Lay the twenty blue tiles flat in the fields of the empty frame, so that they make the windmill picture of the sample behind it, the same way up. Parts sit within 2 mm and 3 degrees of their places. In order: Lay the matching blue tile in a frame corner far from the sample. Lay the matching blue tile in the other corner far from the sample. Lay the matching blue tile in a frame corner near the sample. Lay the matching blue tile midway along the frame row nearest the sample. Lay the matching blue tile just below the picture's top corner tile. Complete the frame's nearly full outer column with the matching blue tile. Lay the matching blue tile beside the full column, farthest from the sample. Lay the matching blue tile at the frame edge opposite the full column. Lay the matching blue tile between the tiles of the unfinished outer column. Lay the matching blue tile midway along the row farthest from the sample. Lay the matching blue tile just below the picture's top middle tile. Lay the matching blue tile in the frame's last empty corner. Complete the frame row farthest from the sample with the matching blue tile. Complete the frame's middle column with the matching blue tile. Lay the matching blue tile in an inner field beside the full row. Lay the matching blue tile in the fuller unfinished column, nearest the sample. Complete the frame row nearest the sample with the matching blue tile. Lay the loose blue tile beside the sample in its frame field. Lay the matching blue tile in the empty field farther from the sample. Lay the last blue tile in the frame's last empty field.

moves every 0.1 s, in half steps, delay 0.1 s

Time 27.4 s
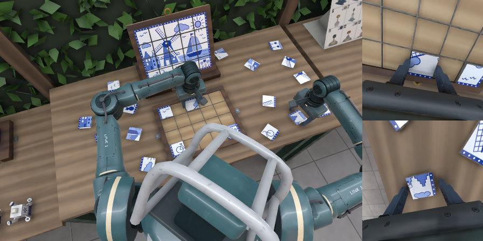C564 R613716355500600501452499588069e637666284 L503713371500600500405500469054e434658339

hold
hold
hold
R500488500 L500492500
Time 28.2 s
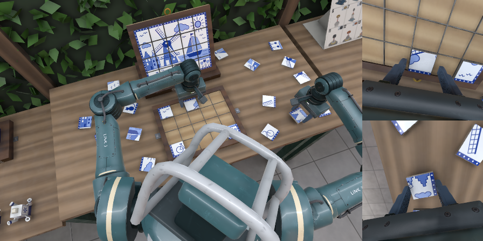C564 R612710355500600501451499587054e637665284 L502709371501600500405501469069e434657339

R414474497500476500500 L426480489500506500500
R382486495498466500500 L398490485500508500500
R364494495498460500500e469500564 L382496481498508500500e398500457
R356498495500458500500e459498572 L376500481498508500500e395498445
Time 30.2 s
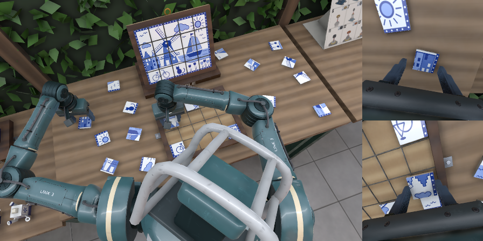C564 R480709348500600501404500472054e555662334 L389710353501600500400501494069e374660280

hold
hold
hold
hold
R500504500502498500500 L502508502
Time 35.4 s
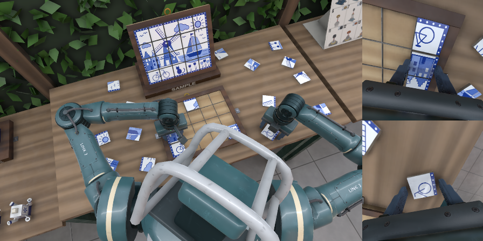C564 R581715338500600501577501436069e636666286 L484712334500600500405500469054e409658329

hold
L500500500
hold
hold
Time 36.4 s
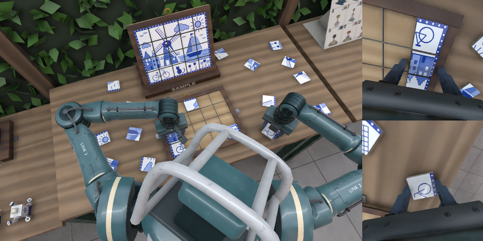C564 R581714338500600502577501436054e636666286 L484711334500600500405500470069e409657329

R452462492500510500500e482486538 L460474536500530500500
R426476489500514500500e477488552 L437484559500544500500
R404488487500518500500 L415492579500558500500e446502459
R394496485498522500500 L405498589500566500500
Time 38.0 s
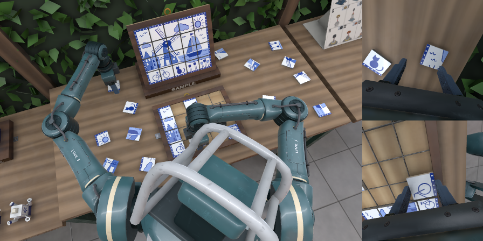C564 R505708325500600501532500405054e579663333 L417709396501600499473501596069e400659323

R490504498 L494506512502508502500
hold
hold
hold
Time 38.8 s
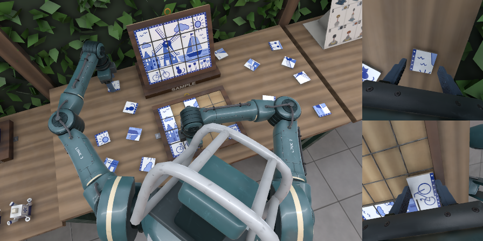C564 R502710324499600502531502405054e576664334 L414712399500600500481500598069e403660325

R502512498 L500518500
R502510498 L500514500
L500508500
R500502500500500500515 L500502500500500500479
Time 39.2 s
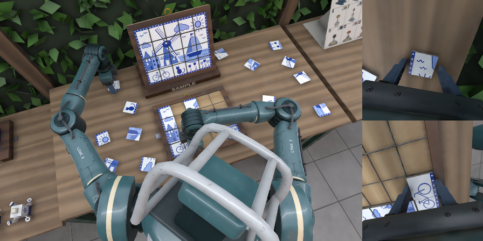C564 R502713324499600501532501405054e577666333 L414716400500600499481501598069e404662326

hold
L500500500
hold
hold
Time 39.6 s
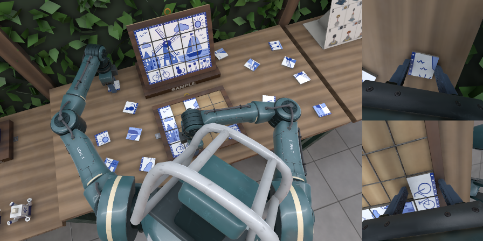C564 R502713324499600501532501405069e577666333 L414716400500600499481501598055e404662326

hold
R500498500 L500498500500500500492
R500490500e498488500 L500486500
R502478500e498482500 L502470500
R510470502e510478500 L508456494502496500500
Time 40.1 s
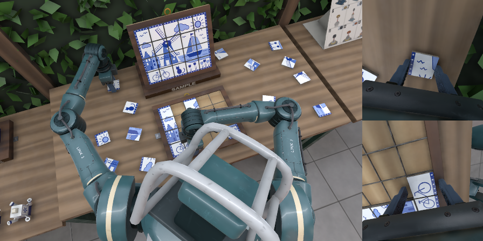C564 R502712324499600501532501405069e577665333 L414715400500600499481501598054e404661326

R524470506 L516456482500490500500e486482488
R556474515 L536462460500480500500
R588480525 L559472439500470500500
R614492531500502500500 L581490421498462500500
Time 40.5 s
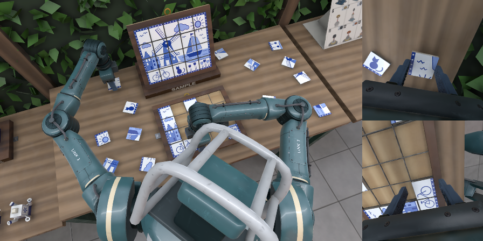C564 R510706326499600501532502405069e583661332 L419706394500600500471500596054e400657323

R628498535 L593496415498456498500
R636502535 L603500415498452498500e484500484
R636500535500502498500 L607502421498452498500e498496498
R634500537 L613502429498452498500e514494514
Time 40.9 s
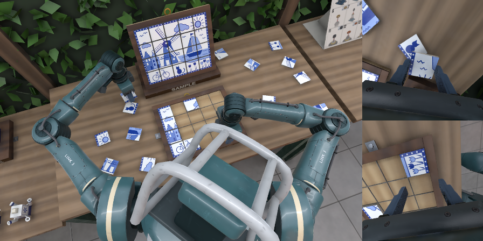C564 R537705333498600501531502405069e608663321 L439705377500600500442500581054e394658317

R634500537500502500500 L619502437500452498500
R636500535500502500500 L623500445500452500500
R636500535 L626500451498452500500
R634500537500502498500 L628502463498452498500e573494553
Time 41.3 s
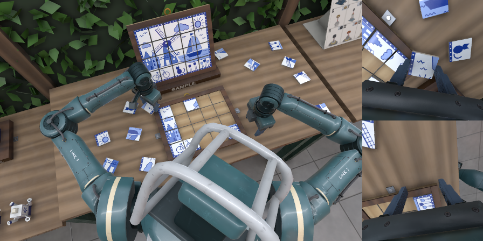C564 R565705341498600502529502404069e627664303 L464705364500600501418500557054e399657322

R634500537500502500500 L630502471498452498500e589488555
R634500535500502500500 L630500483500452498500e601488553
R634502535500502500500 L632498491500452498500e606492547
R634502537 L634500501500452498500e618494541
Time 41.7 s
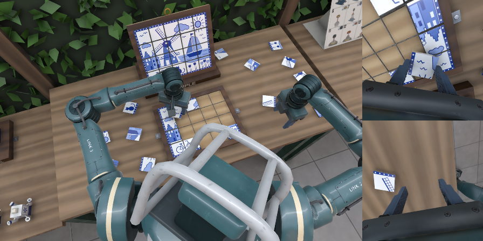C564 R594705349499600501528502404069e635663288 L491705359500600500403500526054e417655333

R632504535500502500500 L632504509500452500500e622496531
R632510535 L630508517500452500500e628496521
R626516535 L624510523500454498500
R610520533 L608512527502460498500
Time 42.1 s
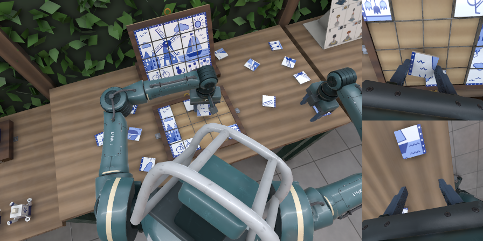C564 R618706355498600501527501404069e637663283 L515706360500600499400500496054e443654340

R588520527502502500500 L586514525502466498500
R556516517 L554512519502478498500
R530510512 L530508514500488498500
R510504506500500498500
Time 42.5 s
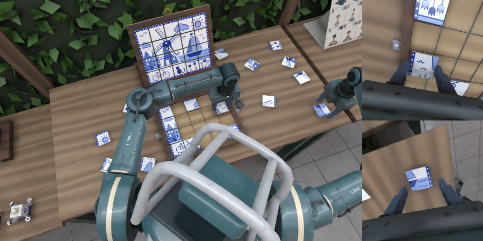C564 R639710361498600501526502403069e636664285 L535709365501600500404501471054e463655339

R502502502 L502500502500498500500
hold
hold
R500508506500498498500 L498506502
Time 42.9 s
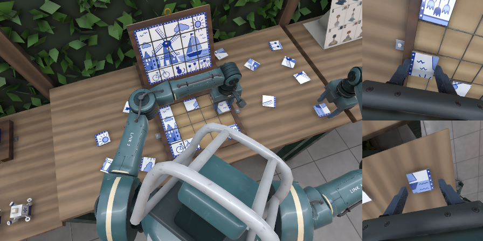C564 R640710361499600501526501403069e636664286 L535709366501600500405501469054e465656339

R500516508500494498500 L496512504
R498522508 L496516504
R500520504 L498514502
R500518502 L500510502502500502500
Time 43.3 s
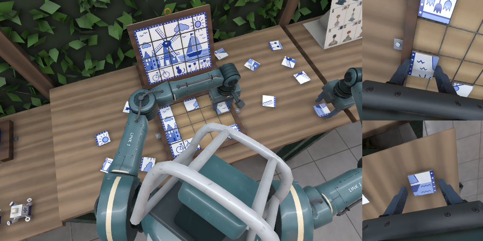C564 R639714363500600501528501404069e636665287 L535711366501600500405501469054e464657339

R500514500 L502508502
R500508500
R500502500500500500479 L500502500500500500515
hold
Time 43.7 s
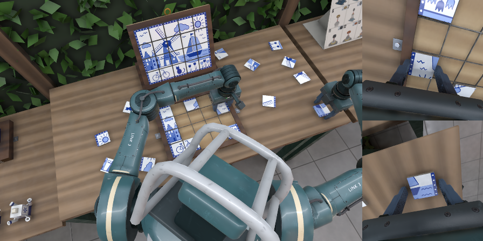C564 R639716363500600501528501404069e635666287 L535713366500600501405500469054e465658339

R500500500
hold
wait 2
R500498500500500500492 L500498500
R500484500 L500490500
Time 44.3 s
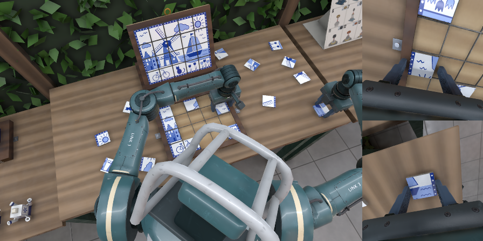C564 R640716363500600501528501404055e635666287 L535713366500600501405500469069e465658339

R498470500502498500500 L498480500
R490458498502494500500e502484500 L490472500500502500500
R474456496500488500500e502482500 L474470500500504500500
R442462495498474500500e500486500 L442474503500508500500e440484507
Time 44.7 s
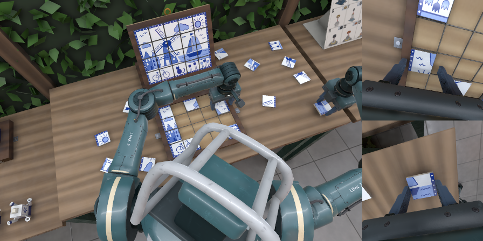C564 R639711363500600502530502405054e636664287 L534709366500600501405500470069e464656339

R408474491500458500500 L410484503500514500500e408488507
R380486487500446500500 L382490505500518500500e382494501
R366496485500440500500 L366498505498522500500e370502491
R358500485500436500500 L360500505498522500500e370506481
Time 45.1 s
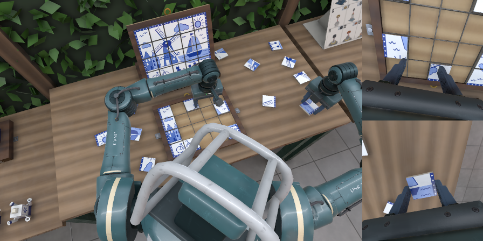C564 R618705360500600502559501419054e636662287 L513705367500600501402500481069e447654340

R358500485500434500500 L358500505500522500500e376506471
R358500485500434500500 L358500505500524502500e382504461
R358500485498436500500 L358502505500524502500e388504451
R358500485500436500500 L360502505498522502500e399506447
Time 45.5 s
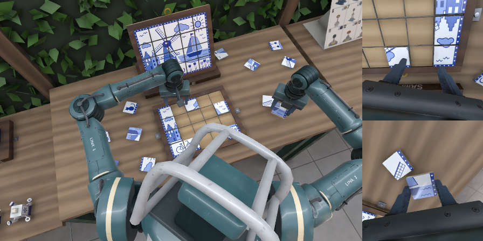C564 R591705357500600502587501450054e632663294 L488705368501600501400501495069e420655335

R358502485500436502500 L360504505498522500500e403508439
R360506485500436502500 L362508505500522500500
R362512485500438500500 L364516505500522502500
R380516487500446500500 L382520505500518502500
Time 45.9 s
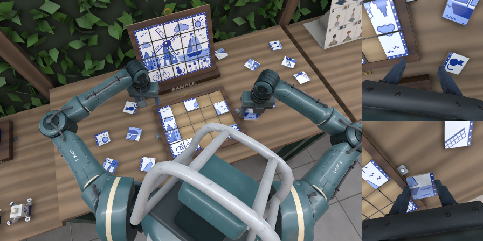C564 R558706353500600501600500501054e621664309 L454706369501600501401501514069e399656322

R402514489500456502500 L404520503500516502500
R438512493500472502500 L438514503500510502500
R466510496500486500500 L466510502500506500500
R486506500500494500500 L488506500
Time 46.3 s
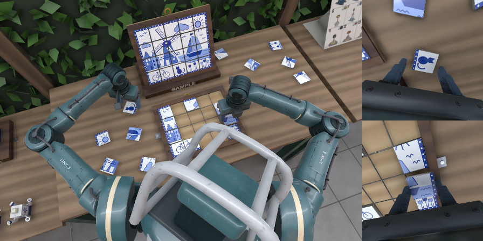C564 R541709351499600501596500528054e609666320 L437710370500600500403500523069e389659312

hold
L500500500
hold
hold
B500499501
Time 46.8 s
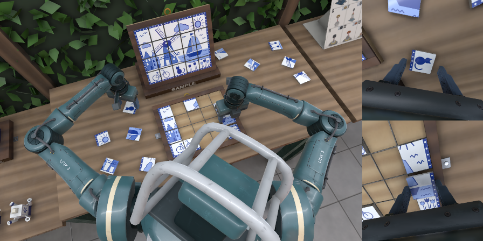C564 R539709351499600501595500530054e607666321 L436711370501600500403501524069e389659311

R500500498 L502498502 B500499502
R500500498500502500500 L502498504 B500498503
R500500496 L500500504500502500500 B500496504
R500498496500502500500 L500500504 B501495506
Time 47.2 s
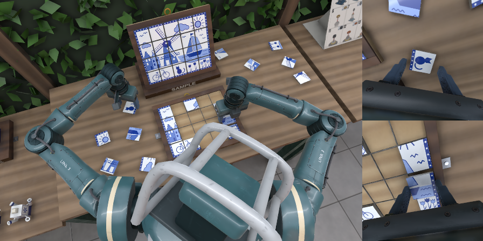C564 R539709351499600501595500530054e607666322 L436711370501600500403501524069e389659311

R500500494500504500500 L502500506500504500500 B501494507
R498500494500504500500 L500500508500504500500 B502493508
R498500494500504500500 L500500508500504500500 B502492510
R498500494500504500500 L502500508500504502500 B502492511
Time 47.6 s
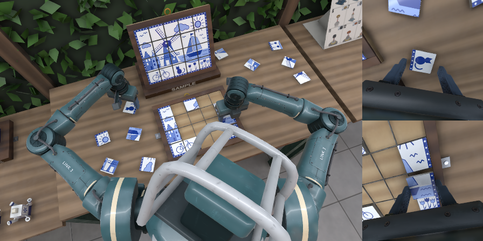C564 R539709351499600501595500530054e609666324 L436711370501600500403501524069e391659310

R496500492500504500500 L500500508500506500500 B501491512
R496500490500506500500 L500500510500506500500 B502490513
R498498490500506500500 L500500510500506500500 B502488514
R498500492500506500500 L502500512500506500500 B502488515
